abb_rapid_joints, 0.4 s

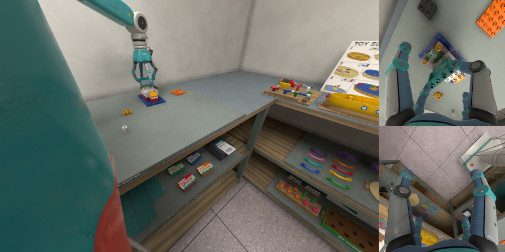R joints 72 73 -47 98 -83 108 133, 456 -360 299, 0 0 -100, 1 100 0, 126, tips 0 -73 123, 72 0 123, 0 72 123, -72 0 123. L joints 51 94 -77 64 -69 68 -26, 366 709 112, 0 1 -100, 100 -9 0, 57, tips 0 34 122, 75 0 122, 0 -36 122, -76 0 122. Torso joints 462. Base. Head 52 34. Camera 131 69 273, 51 65 -57, 78 -62 0
T_ROB_R: MoveAbsJ [72.5,72.7,-46.8,98.3,-83.1,107.7,133.4], vmax, fine, tool0;
T_ROB_R: g_MoveTo 126.1;
T_ROB_R: Set_thumb [0.0,-72.6,123.2];
T_ROB_R: Set_index [72.4,0.0,123.3];
T_ROB_R: Set_middle [0.0,72.5,123.2];
T_ROB_R: Set_ring [-72.5,0.0,123.2];
T_ROB_L: MoveAbsJ [51.4,94.3,-76.6,64.4,-69.1,68.5,-26.4], vmax, fine, tool0;
T_ROB_L: g_MoveTo 56.6;
T_ROB_L: Set_thumb [0.0,34.1,122.4];
T_ROB_L: Set_index [75.3,0.0,121.7];
T_ROB_L: Set_middle [0.0,-36.0,122.4];
T_ROB_L: Set_ring [-76.4,0.0,121.7];
Set_torso [461.7];
Set_base [0.0,0.0,0.0];
Set_head [51.6,34.5];

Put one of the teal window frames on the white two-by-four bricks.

T_ROB_R: Set_thumb [0.0,-72.5,123.2];
T_ROB_R: Set_index [72.3,0.0,123.3];
T_ROB_R: Set_middle [0.0,72.3,123.3];
T_ROB_R: Set_ring [-72.3,0.0,123.3];
T_ROB_L: MoveAbsJ [51.1,93.2,-76.7,63.1,-69.0,68.2,-26.5], vmax, fine, tool0;
T_ROB_L: g_MoveTo 42.0;
T_ROB_L: Set_thumb [0.0,2.3,106.7];
T_ROB_L: Set_index [75.7,0.0,121.5];
T_ROB_L: Set_middle [0.0,8.6,97.5];
T_ROB_L: Set_ring [-76.1,0.0,121.9];
Set_base [0.1,0.0,0.0];
Set_head [51.5,34.5];
